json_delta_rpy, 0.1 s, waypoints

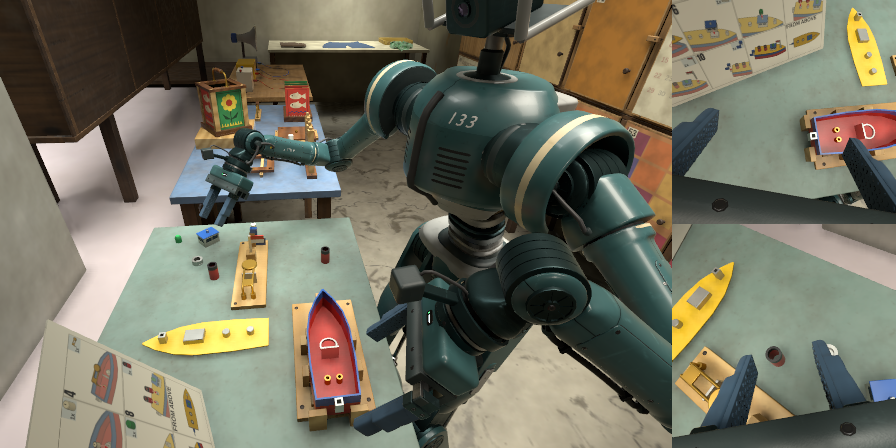R 501 -316 952, 60 32 -74, 47 -88 0, 50. L 400 295 1071, 51 -35 -78, -57 -82 0, 110. Base. Camera 556 514 1441, -36 -76 -54, -91 41 2

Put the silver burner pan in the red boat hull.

{"right": {"position": {"x": 46.8, "y": -25.5, "z": -70.7}, "rotation": {"roll": -3.8, "pitch": 5.6, "yaw": -10.7}}, "left": {"position": {"x": 0.0, "y": -0.2, "z": 0.2}}, "base": {"forward": 0.9, "left": 0.4, "turn_left": 0.0}}
